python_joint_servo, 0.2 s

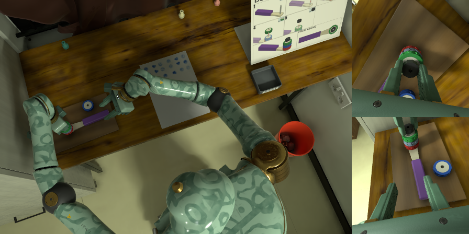R joints 69 15 -50 83 -130 78 -46, 602 47 104, 22 73 -64, 96 -29 0, 45. L joints 97 17 -80 44 -137 115 -96, 667 206 81, -1 0 -100, 100 10 -1, 25. Torso joints 251. Base. Camera 167 58 1223, 22 -17 -96, -63 -78 0
right.servo_j([1.203, 0.257, -0.875, 1.451, -2.265, 1.353, -0.804])
right.gripper.move(0.045)
left.servo_j([1.694, 0.303, -1.394, 0.774, -2.394, 2.002, -1.677])
left.gripper.move(0.025)
torso.move(0.251)
base.move(0.000, 0.000, 0.000)

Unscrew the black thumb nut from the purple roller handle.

right.servo_j([1.204, 0.258, -0.874, 1.454, -2.266, 1.355, -0.802])
left.servo_j([1.674, 0.312, -1.348, 0.828, -2.451, 2.037, -1.658])
left.gripper.move(0.014)
